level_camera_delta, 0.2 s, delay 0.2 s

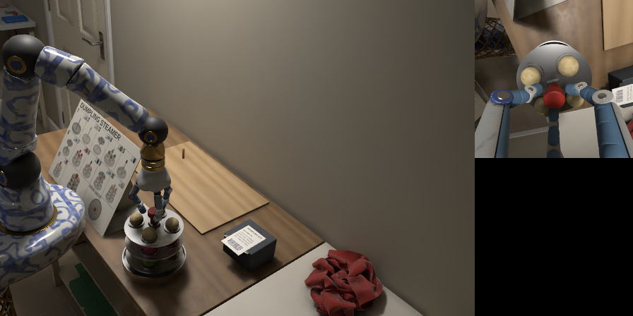R -156 808 974, 0 100 -1, 99 0 -11, 42, tips 0 -29 146, 25 15 146, -25 14 147. Base. Camera 1861, 5 53 84, 100 -9 0

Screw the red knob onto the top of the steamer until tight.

R500500500500500500490t500505501i496498500m505497500 B500500500
